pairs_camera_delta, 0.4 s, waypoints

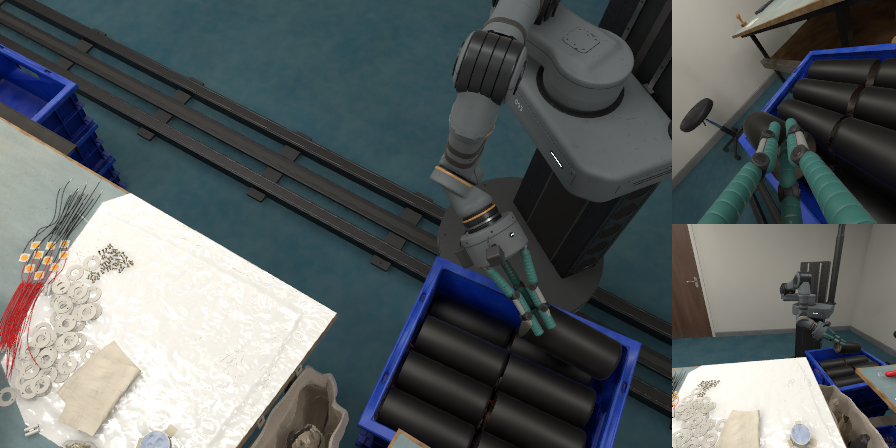R 356 173 1126, 50 87 2, -78 46 -41, 11. Base. Camera 1782, 0 -50 -87

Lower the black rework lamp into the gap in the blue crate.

position x=-1 y=+19 z=+34 rotation rx=-1.5 ry=+2.6 rz=-1.5 grip=-11 | base forward=+0 left=+0 turn_left=+0.0
